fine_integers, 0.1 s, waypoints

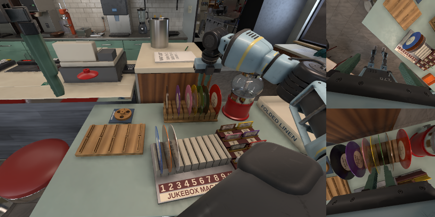R 561 -530 236, 17 -10 -98, -48 -87 0, 20. L 362 48 465, 0 0 -100, 0 -100 0, 110. Base. Head -32 38. Camera 149 -46 555, 67 -42 -62, -53 -85 0
56109,-52954,23645,29794,-7698,2953,1970,36223,4826,46543,-31413,-3,-48,11000,0,0,0,-5595,6675

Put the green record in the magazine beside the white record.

57440,-55003,22256,29699,-7788,3037,1970,36266,4826,46538,-31418,-12,3,11000,9,7,0,-5513,6636
